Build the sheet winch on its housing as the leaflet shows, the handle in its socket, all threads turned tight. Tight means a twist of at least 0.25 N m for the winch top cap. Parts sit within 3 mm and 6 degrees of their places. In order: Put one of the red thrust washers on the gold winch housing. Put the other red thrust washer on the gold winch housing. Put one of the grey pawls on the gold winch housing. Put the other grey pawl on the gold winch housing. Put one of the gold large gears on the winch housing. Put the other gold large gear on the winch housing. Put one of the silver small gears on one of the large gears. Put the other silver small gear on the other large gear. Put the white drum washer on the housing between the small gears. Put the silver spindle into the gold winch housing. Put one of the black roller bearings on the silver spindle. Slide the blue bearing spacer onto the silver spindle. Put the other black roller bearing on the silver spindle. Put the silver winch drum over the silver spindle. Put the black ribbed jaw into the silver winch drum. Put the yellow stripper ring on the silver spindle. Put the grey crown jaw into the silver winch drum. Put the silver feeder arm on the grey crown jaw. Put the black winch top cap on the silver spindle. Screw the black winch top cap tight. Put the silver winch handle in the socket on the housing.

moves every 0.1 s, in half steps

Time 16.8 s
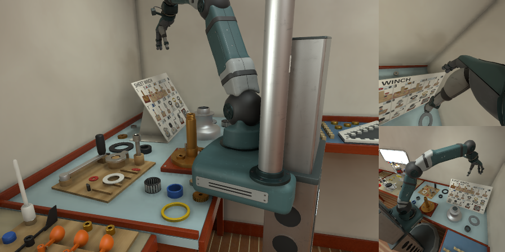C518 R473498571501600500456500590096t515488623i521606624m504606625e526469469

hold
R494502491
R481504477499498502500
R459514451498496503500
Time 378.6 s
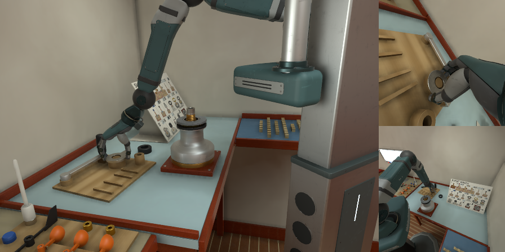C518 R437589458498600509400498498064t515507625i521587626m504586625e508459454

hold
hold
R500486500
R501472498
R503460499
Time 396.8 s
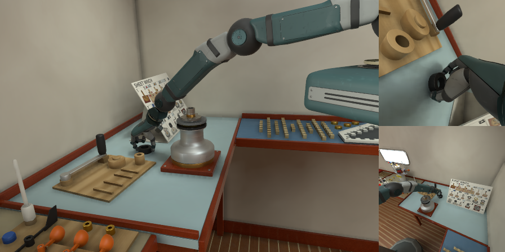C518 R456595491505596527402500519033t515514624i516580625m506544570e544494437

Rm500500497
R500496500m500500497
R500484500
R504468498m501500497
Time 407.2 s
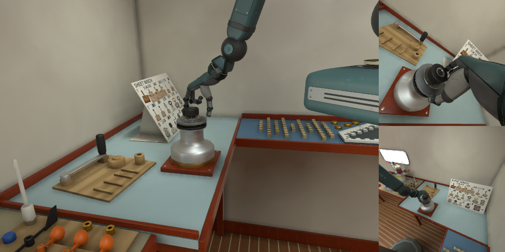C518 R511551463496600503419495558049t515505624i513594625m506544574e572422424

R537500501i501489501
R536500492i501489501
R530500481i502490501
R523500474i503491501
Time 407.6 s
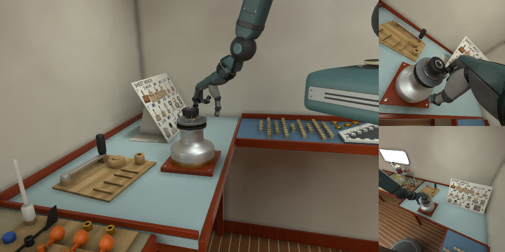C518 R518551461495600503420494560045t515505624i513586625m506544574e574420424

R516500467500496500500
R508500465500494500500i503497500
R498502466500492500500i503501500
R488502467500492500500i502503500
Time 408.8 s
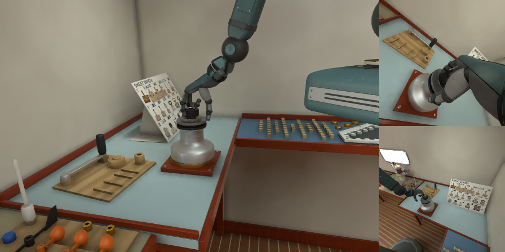C518 R508551451495600503414495550048t515505624i518593625m506544574e571421419

R486498531500504500500
R493500534500506500500i497501499
R502500534500508500500i497498500
R510500534500508500500i497496500
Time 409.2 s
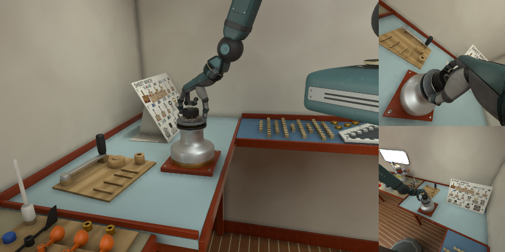C518 R507551458496600503416495554050t515505624i516596624m506544574e570422422

R519500530500508500500i497495500
R526500526500508500500i498493500
R532498517500508500500i499492501
R536498510500506500500i500490501
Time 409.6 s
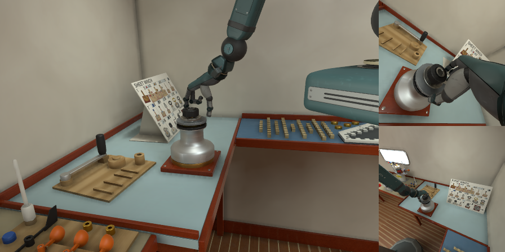C518 R512551463496600503419495558049t515505624i513595624m506544574e572422424

R535500500500504500500i501490501
R533500492i501489501
R529500483i502490501
R525500475i503491501
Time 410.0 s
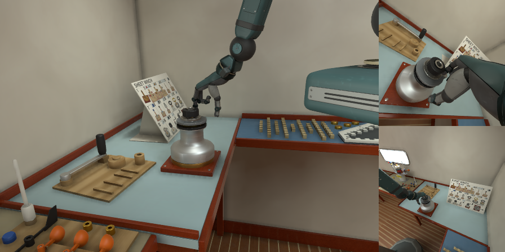C518 R518551461496600503420495560045t515505624i512587625m506544574e574420424

R516500467500496500500
R509500463500494500500i503497501
R497500463500492500500i504500501
R488500467500492500500i503503501
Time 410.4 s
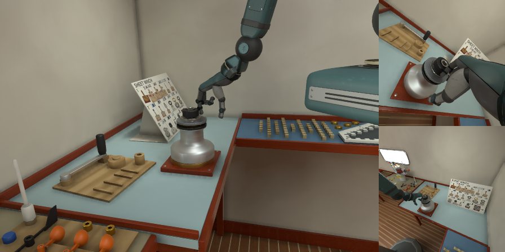C518 R520551455495600503418495557041t515505624i515579626m506544574e575419422

R489502477i503506500
R492502490500496500500i502509500
R495502497i501511500
Ri501512500
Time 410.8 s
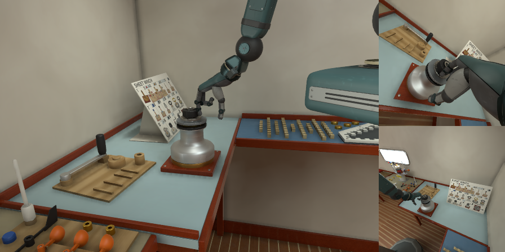C518 R519551453495600503417494555042t515506624i517581626m506544574e575418420

Ri500513499
Ri500513499
Ri500514498
R490500501i499515498
R480500495500496500500i499516498
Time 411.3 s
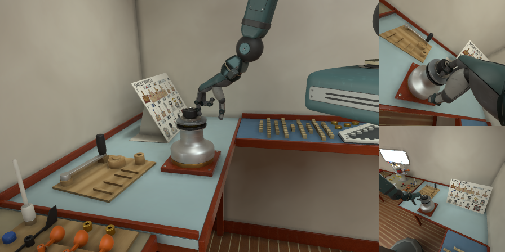C518 R520551452495600503417494555043t515505624i516583626m506544574e575418420

R470500488500492500500i499516497
R460500489500492500500i500518497
R457500497500494500500i499519497
R461500506i498520497
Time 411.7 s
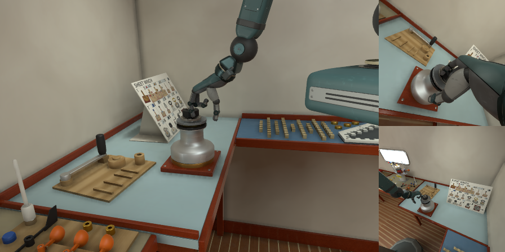C518 R514551449495600503414495551045t515505624i518586625m506544574e572419419

R464498516i498517497
R473496521i497509498
R480498525i497502499
R488500528500504500500i498492502
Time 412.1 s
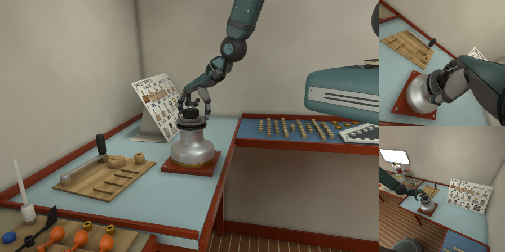C518 R507551453495600503414495551053t515505624i515602623m506544574e570421420

R493500531500506500500i500488502
R502500532500506500500i500489502
R511500532500506500500i500491501
R522500530500508500500i499492501
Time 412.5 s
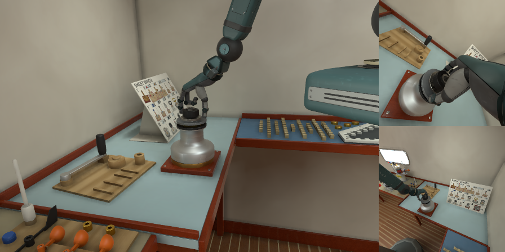C518 R507551459496600503416495554049t515505624i516594625m506544574e570422423

R527500524500508500500i499491501
R534500517500508500500i499490501
R537500509500506500500i500489501
R536500499500504500500i501489501
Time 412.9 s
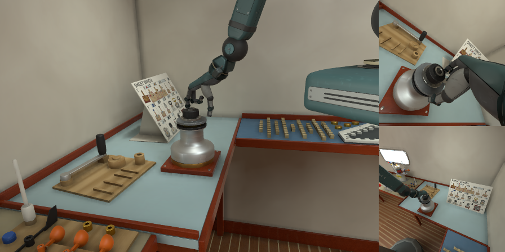C518 R512551463495600503419494559048t515505624i513592625m506544574e573422424

R534500490i502489501
R529500480
R524500473i503492500
R514500466500496500500
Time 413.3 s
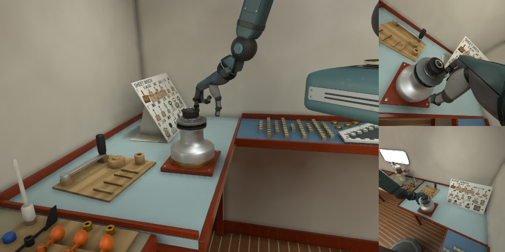C518 R519551461495600503420494560044t515505624i514583626m506544574e575420424

R506500464501492498500i503498500
R495502462501490498500i503502500
R487502464500490500500i502505501
R478502467500492500500i502508501
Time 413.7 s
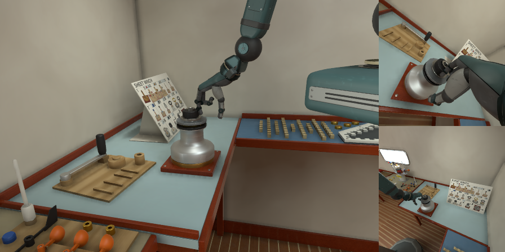C518 R519551454495600503417494556041t515505624i516578625m506544574e575419421

R472500473498492499500i501511500
R467500482498492499500i501513500
R464500490500494500500i500514499
R462500500500496500500i499515499
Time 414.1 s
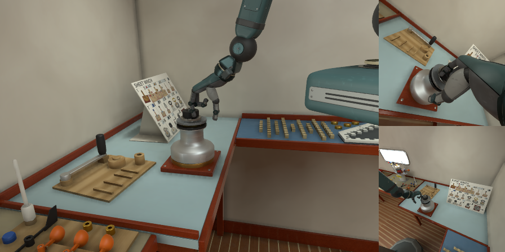C518 R514551450495600503414495551042t515506624i518580626m506544574e572419419

R466500510500498500500i499516499
R471500520i499513498
R478500524i498508498
R487500529500504500500
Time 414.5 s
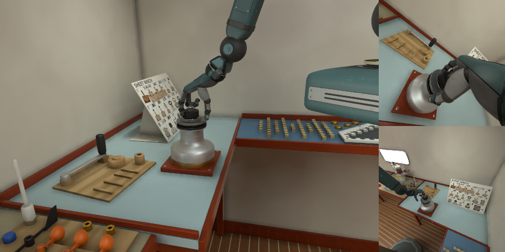C518 R507551453496600503414495551050t515505624i517596624m506544574e570421420

R491500530500506500500i497496500
R487498529502502501500i498493501
R484500523507496500500i499492501
R488500516517482499500
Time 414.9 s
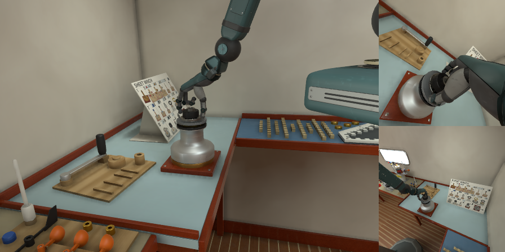C518 R505551458496600504414494551047t515505624i515591625m506544574e569423422

R496502507529468495500
R500502500540456492500
R501502498546452491500
R502502497550452491500
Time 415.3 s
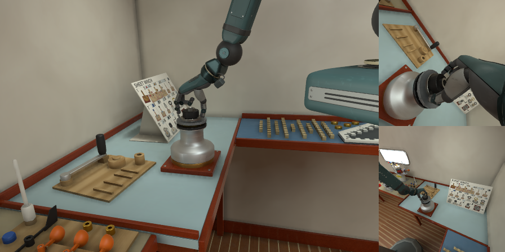C518 R504552460496596529403489523046t515505624i515588625m506544574e568424422

R502504497551452489500
R504506498551454489500
R503506499550458491500
R503504499540468492500
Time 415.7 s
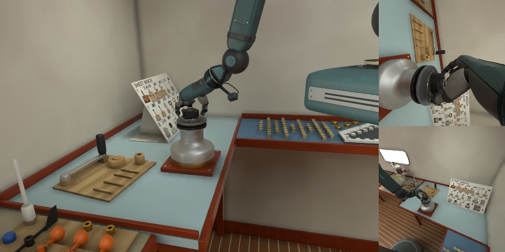C518 R504552461488580559401495487046t515505624i515588625m506544574e565426422

R503502499528478493500t500504500i500493500
R503502499514490497500
Rt500504500i500494500
Rt500504500i500494500
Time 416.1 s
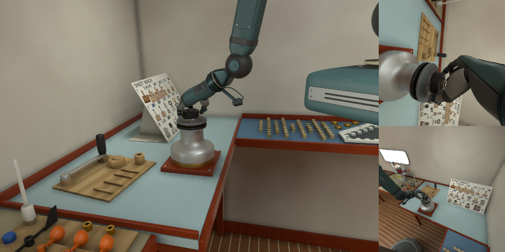C518 R504552461484572568403500477039t515509624i515582625m506544574e564427422

Ri500495500
Rt500504500i500500501
Rt500504500i500501500
Rt501503500i501495500
Rt501511499i501486498m500500498
Rt501520497i502478496m500500497
